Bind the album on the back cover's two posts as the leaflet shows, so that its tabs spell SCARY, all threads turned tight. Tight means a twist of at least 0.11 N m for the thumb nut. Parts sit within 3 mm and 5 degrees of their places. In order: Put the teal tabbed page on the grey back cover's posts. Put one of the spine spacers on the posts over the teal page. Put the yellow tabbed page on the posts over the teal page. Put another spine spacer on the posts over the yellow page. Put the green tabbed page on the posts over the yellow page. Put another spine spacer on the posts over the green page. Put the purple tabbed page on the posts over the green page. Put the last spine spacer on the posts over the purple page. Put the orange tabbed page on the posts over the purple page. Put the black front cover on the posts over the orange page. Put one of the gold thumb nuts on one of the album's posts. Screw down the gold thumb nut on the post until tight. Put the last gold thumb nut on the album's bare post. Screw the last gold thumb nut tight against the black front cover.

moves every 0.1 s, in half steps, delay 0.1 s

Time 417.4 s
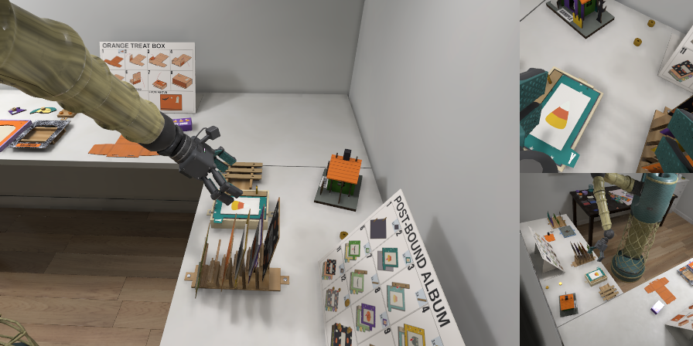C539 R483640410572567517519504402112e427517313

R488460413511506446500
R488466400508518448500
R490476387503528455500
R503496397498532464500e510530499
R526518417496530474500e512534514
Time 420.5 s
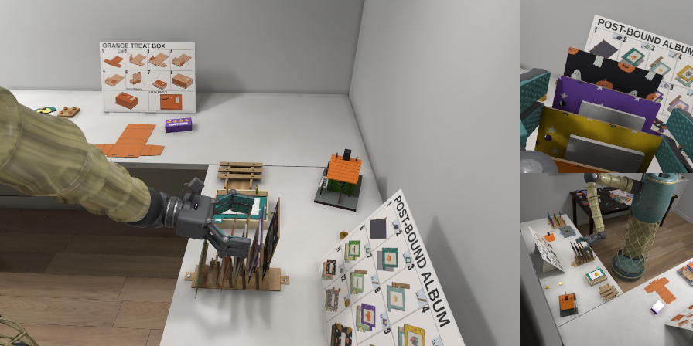C539 R496639373598520496495501400109e432531304

hold
R506466500500500500490
R513428502
R517398504e477434467
R518384511e471428470
R519380526500502503500e470430478
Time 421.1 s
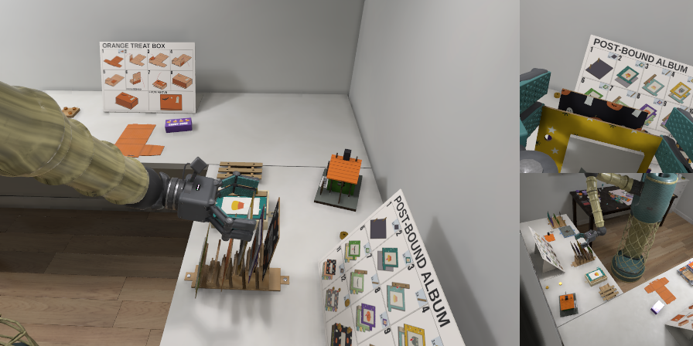C539 R499620374598521496496501400109e427519298

R521394540499504508500
R518436558499504527500
R513484570502504546500
R509524574503504556500
R506548571503502558500
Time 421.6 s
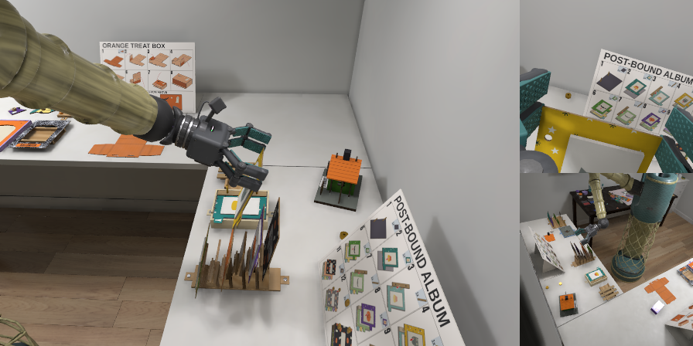C539 R504607389587548492491500400109e423509302

R503566571506500559500
R502576572507498560500
R502588572506496559500
R502596575507496557500
R502602575506496556500
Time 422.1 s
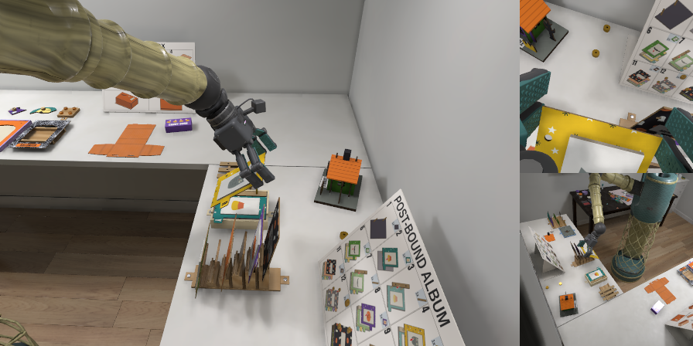C539 R505629409550587496493500400109e429522316

R502602572505496554500
R501602568505498551500
R501602565504498547500
R501598557503500537500
R499592548501500528500
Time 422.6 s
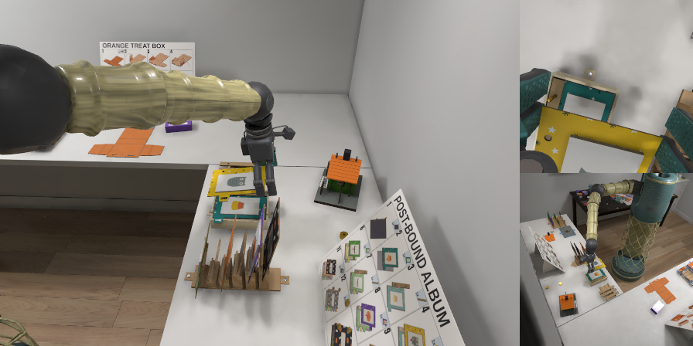C539 R506655428507600501495501400109e433554338

R500578534500500516500
R500566518
R500546506
R498532501500500500500
R502514499
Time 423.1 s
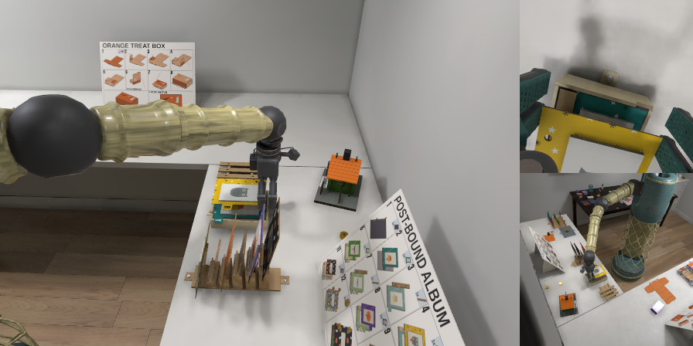C539 R506671433499600501495501400109e431570349

R499506498
hold
hold
hold
hold
R498502501
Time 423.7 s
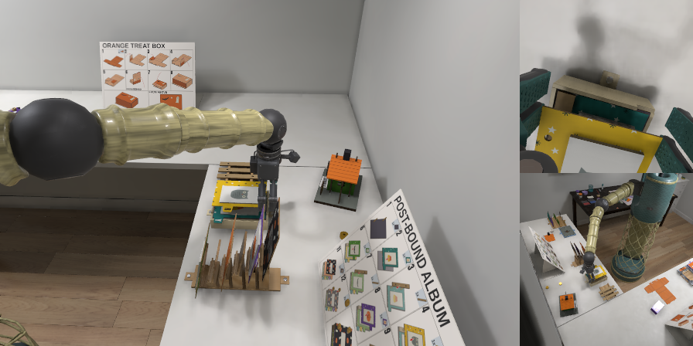C539 R506672433499600501495501400109e430571350

R498504501499500498500
R497506500
R497508500
R500508500
R500506500
